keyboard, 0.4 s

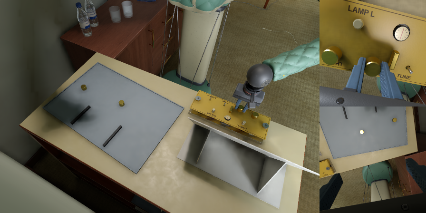R -221 296 664, 0 100 0, -85 0 53, 110. L 372 760 530, 0 100 0, -88 0 47, 25. Camera 1660, 1 82 58, 100 -1 0

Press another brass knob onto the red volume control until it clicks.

L> f12 x25
